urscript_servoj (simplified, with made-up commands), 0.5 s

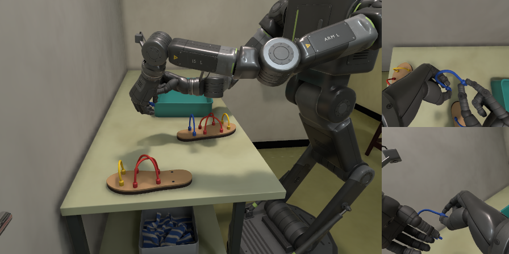R joints 36 15 -58 92 -50 -80 135, 600 -102 201, 92 13 -36, 30 -83 47, 0, tips 16 37 124, 16 58 125, 7 45 62, -10 43 55, -22 42 51. L joints 69 -3 -44 38 57 -77 47, 606 -56 173, -43 -54 -72, -86 -2 52, 12, tips 15 -32 124, 21 -59 126, 4 -60 125, -13 -58 122, -28 -59 110. Torso joints 376. Base. Camera 722 735 454, -28 -86 -42, -95 31 1
right: servoj([0.6235, 0.2687, -1.0108, 1.5987, -0.8767, -1.3897, 2.3572])
right: rq_move(255)
right: set_thumb([0.016, 0.037, 0.124])
right: set_index([0.016, 0.058, 0.125])
right: set_middle([0.007, 0.045, 0.062])
right: set_ring([-0.010, 0.043, 0.055])
right: set_little([-0.022, 0.042, 0.051])
left: servoj([1.2120, -0.0520, -0.7696, 0.6640, 0.9985, -1.3458, 0.8261])
left: rq_move(223)
left: set_thumb([0.015, -0.032, 0.124])
left: set_index([0.021, -0.059, 0.126])
left: set_middle([0.004, -0.060, 0.125])
left: set_ring([-0.013, -0.058, 0.122])
left: set_little([-0.028, -0.059, 0.110])
set_torso([0.376])
set_base([0.000, 0.000, 0.0000])

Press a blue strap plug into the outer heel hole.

right: servoj([0.6227, 0.2687, -1.0114, 1.5964, -0.8781, -1.3888, 2.3600])
right: rq_move(254)
right: set_thumb([0.018, 0.049, 0.120])
right: set_index([0.018, 0.046, 0.121])
right: set_ring([-0.010, 0.044, 0.055])
right: set_little([-0.021, 0.042, 0.051])
left: servoj([1.2213, -0.0428, -0.8107, 0.6617, 1.0380, -1.3313, 0.8317])
left: rq_move(240)
left: set_thumb([0.015, -0.033, 0.125])
left: set_index([0.021, -0.055, 0.125])
left: set_middle([0.004, -0.051, 0.125])
left: set_ring([-0.013, -0.051, 0.122])
left: set_little([-0.028, -0.053, 0.110])
set_torso([0.377])
set_base([0.000, 0.000, -0.0002])
